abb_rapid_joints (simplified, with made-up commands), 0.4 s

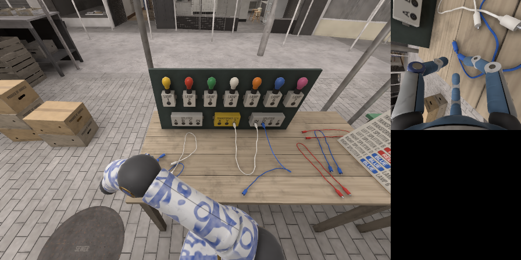R joints -65 59 1 85 111 -63 139, 463 396 68, 75 -34 -57, -52 24 -82, 36, tips 0 -26 146, 22 13 147, -23 13 147. Torso joints 569. Base. Head 0 46. Camera 20 152 775, 70 0 -72, 0 -100 0
MoveAbsJ [-65.1,59.0,1.2,85.1,111.2,-63.4,139.2], v10, fine, tool0;
g_MoveTo 36.2;
Set_thumb [0.0,-25.9,146.3];
Set_index [22.5,12.7,146.6];
Set_middle [-22.9,13.3,146.6];
Set_torso [568.8];
Set_base [0.0,0.0,0.0];
Set_head [0.1,45.8];

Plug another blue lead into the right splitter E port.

MoveAbsJ [-62.5,63.2,1.3,77.2,115.3,-67.1,136.6], v80, fine, tool0;
g_MoveTo 36.5;
Set_index [22.7,12.8,146.6];
Set_middle [-22.6,13.0,146.5];
Set_base [0.2,0.0,0.0];
